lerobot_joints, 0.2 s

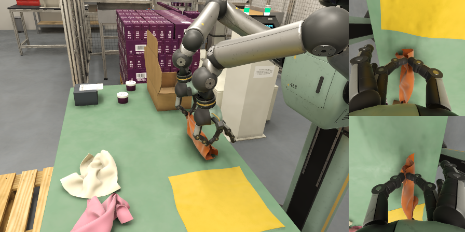R joints 125 30 -128 101 -70 35 -24, 501 -201 92, -18 0 -98, -98 2 18, 0, tips 0 -12 145, 23 78 145, 0 4 146, -23 78 145. L joints 124 6 -125 92 -59 43 -6, 501 25 93, -18 1 -98, 98 -1 -18, 0, tips 0 11 143, 23 -78 145, 0 -5 142, -23 -78 145. Torso joints 654. Base. Camera 836 689 587, -26 -84 -48, -96 27 4
{"right_j1.pos": 125.2, "right_j2.pos": 29.5, "right_j3.pos": -128.1, "right_j4.pos": 101.5, "right_j5.pos": -70.3, "right_j6.pos": 35.1, "right_j7.pos": -24.2, "right_grip.pos": 0, "right_thumb_x.pos": 0.0, "right_thumb_y.pos": -12.2, "right_thumb_z.pos": 144.9, "right_index_x.pos": 23.0, "right_index_y.pos": 77.8, "right_index_z.pos": 144.7, "right_middle_x.pos": 0.0, "right_middle_y.pos": 4.3, "right_middle_z.pos": 146.0, "right_ring_x.pos": -23.0, "right_ring_y.pos": 78.1, "right_ring_z.pos": 144.8, "left_j1.pos": 124.1, "left_j2.pos": 5.7, "left_j3.pos": -125.4, "left_j4.pos": 92.1, "left_j5.pos": -58.8, "left_j6.pos": 43.0, "left_j7.pos": -6.1, "left_grip.pos": 0, "left_thumb_x.pos": 0.0, "left_thumb_y.pos": 10.9, "left_thumb_z.pos": 143.0, "left_index_x.pos": 23.0, "left_index_y.pos": -77.6, "left_index_z.pos": 145.5, "left_middle_x.pos": 0.0, "left_middle_y.pos": -5.0, "left_middle_z.pos": 142.4, "left_ring_x.pos": -23.0, "left_ring_y.pos": -77.6, "left_ring_z.pos": 144.7, "t1.pos": 654.3, "forward.pos": 0.0, "left.pos": 0.0, "turn_left.pos": 0.0}

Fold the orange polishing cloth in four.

{"right_j1.pos": 123.3, "right_j2.pos": 28.1, "right_j3.pos": -128.9, "right_j4.pos": 98.0, "right_j5.pos": -69.7, "right_j6.pos": 35.4, "right_j7.pos": -26.1, "right_grip.pos": 0, "right_thumb_x.pos": 0.0, "right_thumb_y.pos": 15.4, "right_thumb_z.pos": 128.2, "right_index_x.pos": 23.0, "right_index_y.pos": 78.2, "right_index_z.pos": 144.8, "right_middle_x.pos": 0.0, "right_middle_y.pos": -34.3, "right_middle_z.pos": 116.9, "right_ring_x.pos": -23.0, "right_ring_y.pos": 78.6, "right_ring_z.pos": 144.7, "left_j1.pos": 122.5, "left_j2.pos": 3.8, "left_j3.pos": -127.3, "left_j4.pos": 88.0, "left_j5.pos": -58.8, "left_j6.pos": 44.5, "left_j7.pos": -8.4, "left_grip.pos": 0, "left_thumb_x.pos": 0.0, "left_thumb_y.pos": -12.2, "left_thumb_z.pos": 130.0, "left_index_x.pos": 23.0, "left_index_y.pos": -78.4, "left_index_z.pos": 144.7, "left_middle_x.pos": 0.0, "left_middle_y.pos": 24.6, "left_middle_z.pos": 122.7, "left_ring_x.pos": -23.0, "left_ring_y.pos": -78.5, "left_ring_z.pos": 144.5, "t1.pos": 654.3, "forward.pos": 0.1, "left.pos": 0.0, "turn_left.pos": 0.0}
